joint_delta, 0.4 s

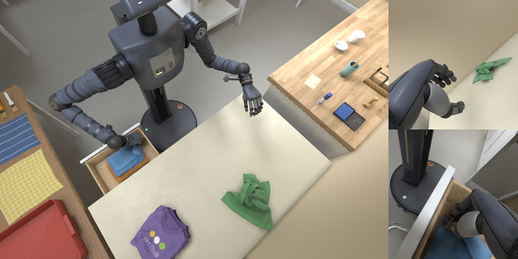R joints -50 51 9 120 74 -67 -78, 154 -325 718, -15 -14 -98, 4 99 -14, 2, tips 15 36 126, 21 52 126, 2 52 127, -13 48 121, -27 49 109. L joints -1 24 10 127 -129 52 163, 521 235 986, 58 -27 -77, -70 33 -64, 46, tips 15 -16 124, 21 -77 125, 4 -78 125, -12 -78 122, -28 -80 109. Torso joints 701. Base. Camera 683 -291 1839, -29 26 -92, 63 77 2

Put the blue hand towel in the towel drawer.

R500500500500500500500532t499485498i499520500m503517498r500519501l500524500 L500500500500500500500499t500500500i500500500m500501500r500501500l500500500 B500500500
